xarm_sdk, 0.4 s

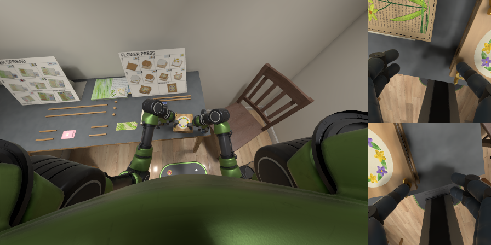R 363 -112 52, 3 6 -100, -26 -96 -6, 59, tips 0 -39 145, 12 38 146, -12 37 147. L 402 78 59, 0 15 -99, 1 -99 -15, 83, tips 0 49 146, 12 -52 147, -12 -52 147. Base. Camera 87 -6 782, 41 -3 -91, -8 -100 0
right.set_servo_cartesian([362.6, -111.7, 51.6, -176.5, -0.8, -14.9])
right.set_gripper_position(400)
right.move_thumb(0.0, -38.6, 145.2)
right.move_index(11.5, 38.0, 146.4)
right.move_middle(-11.5, 37.5, 146.8)
left.set_servo_cartesian([401.9, 78.2, 58.8, -171.3, 0.1, 0.7])
left.set_gripper_position(562)
left.move_thumb(0.0, 48.8, 146.0)
left.move_index(11.5, -51.8, 146.7)
left.move_middle(-11.5, -51.7, 146.9)
base.move(0.0, 0.0, 0.0)

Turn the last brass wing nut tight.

right.set_servo_cartesian([361.1, -112.8, 32.2, -180.2, 0.0, -15.2])
right.set_gripper_position(476)
right.move_thumb(0.0, -49.7, 147.2)
right.move_index(11.5, 38.3, 146.5)
right.move_middle(-11.5, 37.8, 146.9)
left.set_servo_cartesian([370.2, 69.2, 58.2, -171.4, 0.0, 0.9])
left.set_gripper_position(596)
left.move_thumb(0.0, 54.3, 145.2)
left.move_index(11.5, -52.1, 146.7)
left.move_middle(-11.5, -52.2, 146.8)
base.move(0.0, -0.2, 0.0)
